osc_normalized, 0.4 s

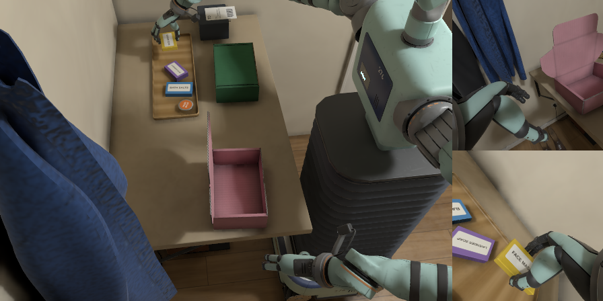R 600 -497 946, 1 -4 -100, 100 9 1, 49, tips 13 7 105, 18 69 105, 3 69 105. L 357 362 1007, 4 -49 -87, -100 1 -5, 66, tips 13 0 105, 18 -79 106, 3 -78 105. Base. Camera 518 695 1881, -6 -59 -80, -99 11 -1

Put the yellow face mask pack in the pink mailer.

[-0.198, 0.435, 0.211, 0.001, 0.000, 0.302, 0.14, 0.000, 0.000, 0.000, 0.000, 0.000, 0.000, 0.000, 0.000, 0.000, -0.002, -0.001, 0.001, 0.000, 0.000, 0.000, -0.64, 0.000, 0.000, 0.000, 0.000, 0.000, 0.000, 0.000, 0.000, 0.000, 0.000, 0.000, 0.000]
